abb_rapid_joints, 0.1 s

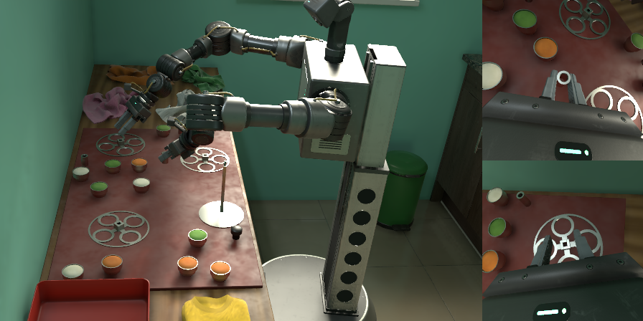R joints 93 18 -111 73 -31 -12 -64, 760 -83 76, 62 34 -71, 49 -87 0, 42. L joints 101 24 -120 118 -36 -41 -40, 573 78 71, 62 -34 -71, -49 -87 0, 21. Torso joints 660. Base. Camera 321 1813 1083, 0 -87 -50, -100 -4 8
T_ROB_R: MoveAbsJ [93.0,17.9,-111.4,73.2,-31.1,-12.3,-64.4], vmax, fine, tool0;
T_ROB_R: g_MoveTo 41.8;
T_ROB_L: MoveAbsJ [100.7,24.2,-120.5,117.8,-35.6,-41.1,-39.8], vmax, fine, tool0;
T_ROB_L: g_MoveTo 21.5;
Set_torso [660.2];
Set_base [0.0,0.0,0.0];

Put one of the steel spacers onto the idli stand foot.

T_ROB_R: MoveAbsJ [93.0,17.9,-111.4,73.3,-31.2,-12.4,-64.4], vmax, fine, tool0;
T_ROB_L: MoveAbsJ [105.1,34.5,-119.7,125.1,-32.2,-33.8,-51.6], vmax, fine, tool0;
T_ROB_L: g_MoveTo 13.2;
